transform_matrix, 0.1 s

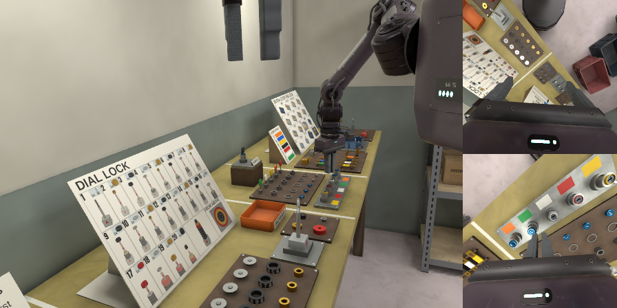R -4 -604 58, 0 0 -100, 96 27 0, 7. L 511 -8 476, 0 0 -100, 0 100 0, 110. Base. Camera 673 414 471, -28 -92 -27, -95 31 -6
right matrix: -0.274 0.962 0.000 -0.004 0.962 0.274 -0.003 -0.604 -0.002 -0.001 -1.000 0.058; gripper: 0.007
left matrix: -1.000 0.001 0.000 0.511 0.001 1.000 0.005 -0.008 0.000 0.005 -1.000 0.476; gripper: 0.110
base: 0.000 0.000 0.000

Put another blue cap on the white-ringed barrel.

right matrix: -0.382 0.924 -0.001 0.038 0.924 0.382 -0.002 -0.608 -0.002 -0.002 -1.000 0.055; gripper: 0.036
left matrix: -1.000 0.000 -0.002 0.512 0.000 1.000 0.003 -0.005 0.002 0.003 -1.000 0.476
